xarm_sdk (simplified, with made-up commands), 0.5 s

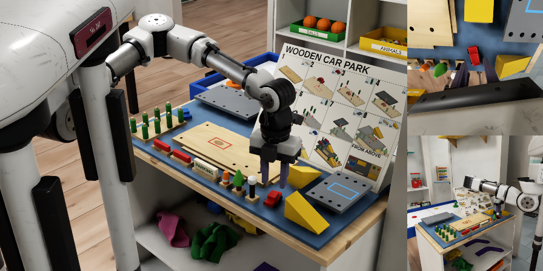R 391 -445 79, 0 0 -100, -37 -93 0, 36. Base. Camera -598 -461 757, 86 16 -49, 16 -99 -4
arm.set_servo_cartesian([390.8, -444.8, 79.1, 179.9, 0.1, -21.7])
arm.set_gripper_position(277)
base.move(0.0, 0.0, 0.0)

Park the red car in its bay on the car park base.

arm.set_servo_cartesian([391.7, -444.0, 41.1, 180.0, 0.1, -21.8])
